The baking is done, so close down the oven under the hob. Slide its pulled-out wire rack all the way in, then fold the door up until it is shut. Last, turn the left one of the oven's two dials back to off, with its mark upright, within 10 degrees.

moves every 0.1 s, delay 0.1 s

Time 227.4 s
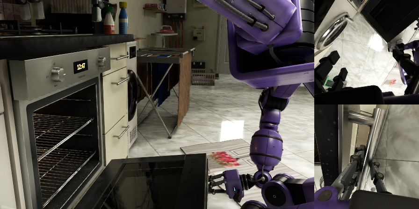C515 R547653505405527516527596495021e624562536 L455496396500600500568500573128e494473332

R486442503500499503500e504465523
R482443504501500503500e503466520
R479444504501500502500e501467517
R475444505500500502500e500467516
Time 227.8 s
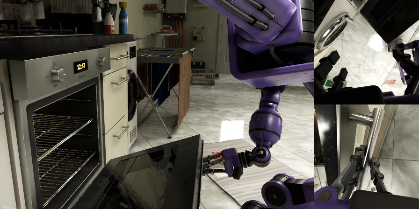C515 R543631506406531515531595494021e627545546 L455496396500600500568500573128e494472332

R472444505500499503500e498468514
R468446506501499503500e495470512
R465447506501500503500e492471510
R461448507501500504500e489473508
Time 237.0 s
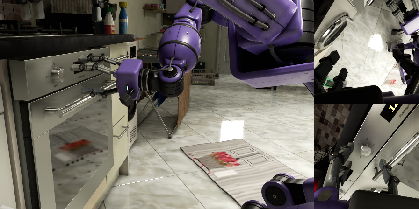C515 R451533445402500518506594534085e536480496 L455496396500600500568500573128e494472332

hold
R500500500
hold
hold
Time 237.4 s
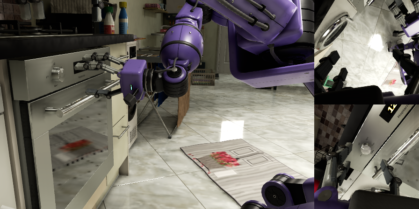C515 R452533445402500518506594534085e536480496 L455496396500600500568500573128e494472332

hold
hold
hold
hold
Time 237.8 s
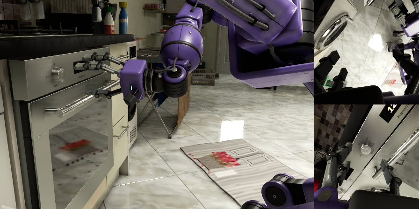C515 R452533445402500518506594534085e536480496 L455496396500600500568500573128e494472332

done
